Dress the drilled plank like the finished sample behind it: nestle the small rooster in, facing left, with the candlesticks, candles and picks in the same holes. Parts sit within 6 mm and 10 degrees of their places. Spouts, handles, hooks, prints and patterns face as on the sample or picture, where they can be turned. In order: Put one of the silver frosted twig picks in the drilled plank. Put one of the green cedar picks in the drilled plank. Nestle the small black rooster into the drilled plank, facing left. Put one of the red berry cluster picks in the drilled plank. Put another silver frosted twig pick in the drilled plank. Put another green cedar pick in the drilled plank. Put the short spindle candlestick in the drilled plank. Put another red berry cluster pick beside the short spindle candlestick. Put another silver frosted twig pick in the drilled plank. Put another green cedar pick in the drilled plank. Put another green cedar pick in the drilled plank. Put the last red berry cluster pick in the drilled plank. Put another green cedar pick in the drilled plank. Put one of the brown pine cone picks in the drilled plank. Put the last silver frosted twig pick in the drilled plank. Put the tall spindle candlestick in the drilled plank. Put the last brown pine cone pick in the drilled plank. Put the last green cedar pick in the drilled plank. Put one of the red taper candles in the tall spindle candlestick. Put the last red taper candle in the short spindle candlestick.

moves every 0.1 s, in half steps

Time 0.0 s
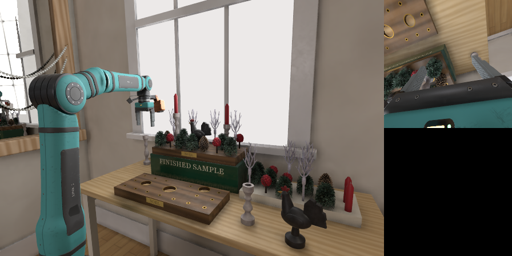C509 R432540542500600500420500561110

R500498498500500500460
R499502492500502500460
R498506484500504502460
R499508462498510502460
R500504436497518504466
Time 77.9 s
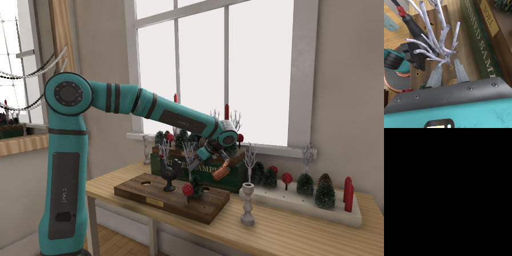C509 R498579475441573534550500586030

R546436472
R541426477
R538416485500502498500
R547408494500508498500
R563406498499514496500
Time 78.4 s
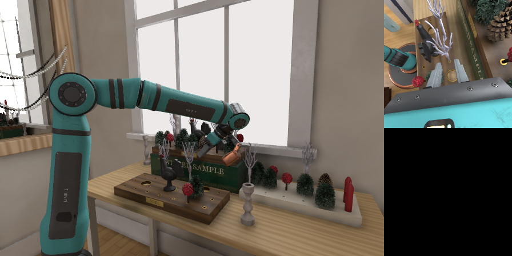C509 R508562471443574536553500585030

R583412501497520496500
R595418502495522493500
R604426504495526493500
R608434504495526493500
R613442503495528493500
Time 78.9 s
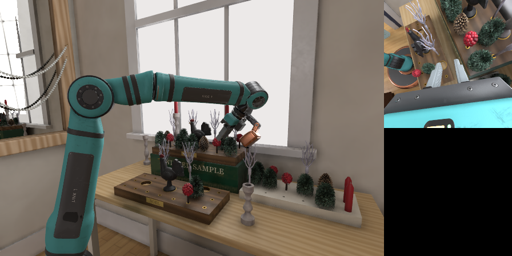C509 R531545471453578542567500574030

R617450503493530493500
R621460504493532493500
R623470504493532491500
R625484504493532493500
R623500504491532493500
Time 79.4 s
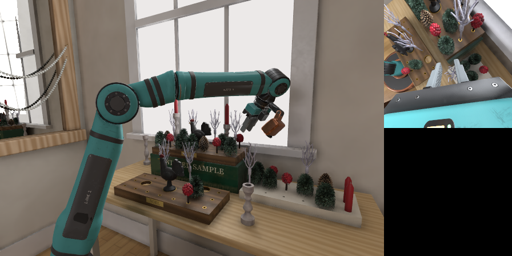C509 R558538472468583546582500557030

R619526503491530495500
R611550502493528495500
R593578502495522495500
R572598501495518495500
R548612502497512496500
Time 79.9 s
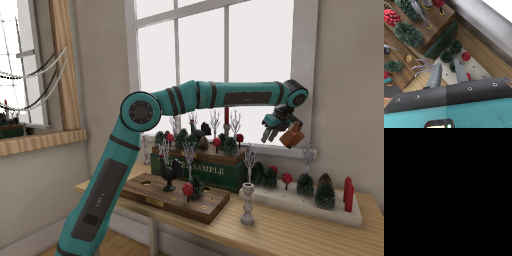C509 R580553473479586546591500541030

R530618500498508498500
R514610500
R504596499
R500570500
R498546500
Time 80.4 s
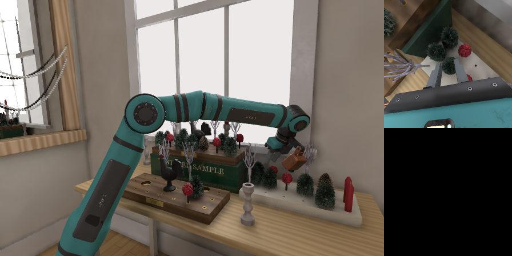C509 R583575473480586547592500539030

R498522500
hold
hold
hold
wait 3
R496496499498500500535
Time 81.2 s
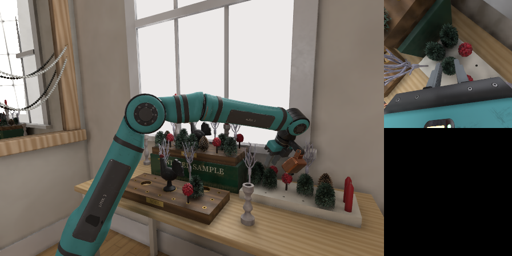C509 R583578473480586546592500539030

hold
hold
hold
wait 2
R498502500
R498512500
